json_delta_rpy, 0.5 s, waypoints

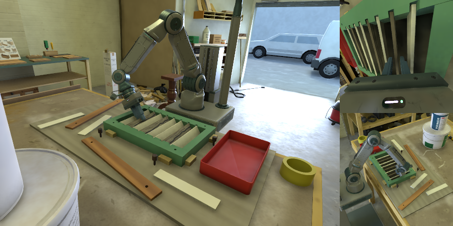R 460 -58 50, 0 58 -82, 0 -82 -58, 20. Base. Camera 1097 546 463, -76 -52 -40, -58 81 4

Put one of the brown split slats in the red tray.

{"arm": {"rotation": {"roll": 0.0, "pitch": -0.1, "yaw": -0.1}, "grip": 0.00}, "base": {"forward": -0.1, "left": 0.0, "turn_left": 0.0}}
